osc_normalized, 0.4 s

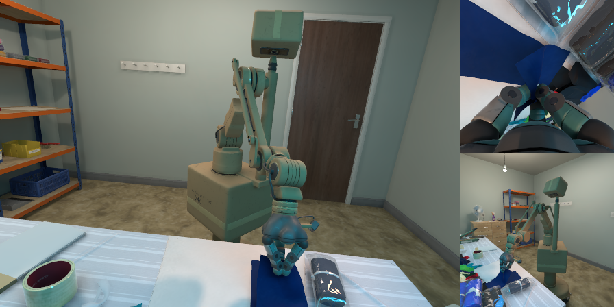R 364 606 838, 27 28 -92, 65 65 39, 0, tips 0 -12 118, 7 4 118, -8 4 119. Camera 756 846 1218, -64 -73 -26, -76 64 7

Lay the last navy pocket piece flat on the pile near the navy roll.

[-0.198, -0.226, -0.254, -0.007, 0.007, 0.000, 0.87, 0.000, 0.000, 0.000, 0.000, 0.000, 0.000, 0.000, 0.000, 0.000]
